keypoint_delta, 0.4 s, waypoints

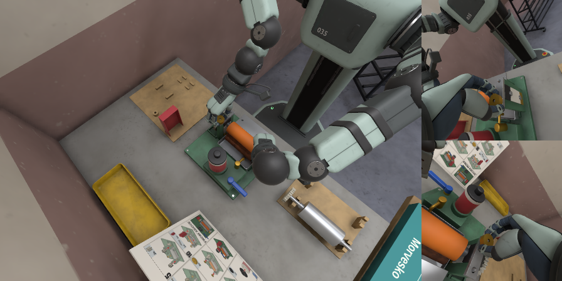R 4 568 341, -1 100 0, -83 0 -56, 20, tips 13 22 104, 20 55 105, 4 55 105, -8 34 49. L 124 569 220, 0 100 0, -15 0 -99, 20, tips 12 -22 104, 20 -53 105, 5 -56 105, -8 -34 52. Base. Camera 715, -4 90 43, 100 5 0

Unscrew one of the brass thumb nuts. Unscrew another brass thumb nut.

R499501502469499503531499497t501516496i499492498m501494498r500501498 L500498501522501523476500480t502485496i499507498m500509497r500499497 B500500500
